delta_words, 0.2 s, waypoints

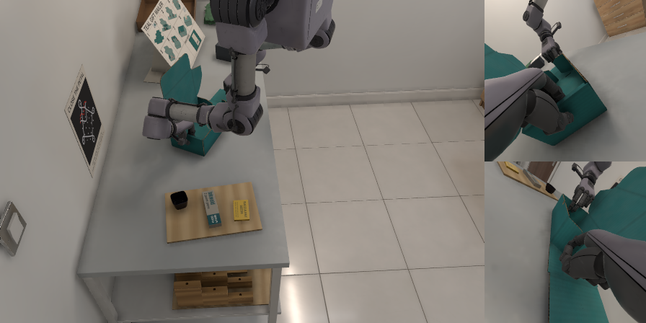R -48 1084 1380, -14 98 -15, -66 -21 -72, 0, tips 33 78 94, 26 108 122, 5 40 64, -11 38 59, -27 37 54. L -210 1051 1120, 9 98 19, -46 21 -86, 3, tips 15 -38 123, 21 -55 126, 5 -55 125, -12 -43 55, -28 -40 51. Base. Camera 1110, -1 72 69, 100 2 0

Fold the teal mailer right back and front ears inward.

R left 25 up 18 near 34 ccw 1t501499500i500503498m500500500r500500500l500500500 L right 4 down 7 near 2 tipaway 0 close 3t506463480i498524489m500520488r500500500l500501500 B500500500
